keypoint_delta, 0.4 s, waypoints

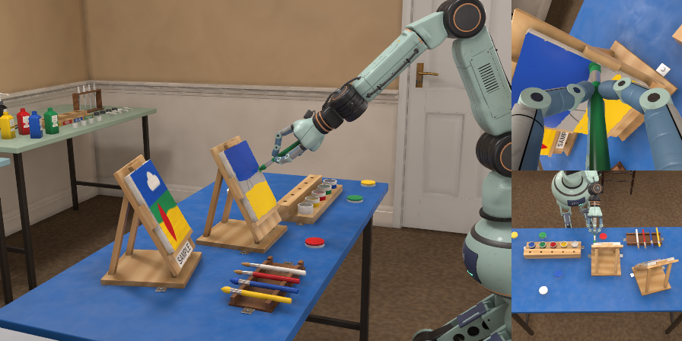R 58 384 1627, -72 63 31, 58 78 -23, 6, tips 0 -11 145, 10 5 145, -9 5 145. Base. Camera 608, 0 25 97, 100 1 0

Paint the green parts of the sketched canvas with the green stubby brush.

R486501464497495501502503499t500519488i478483481m521486483 B500500500
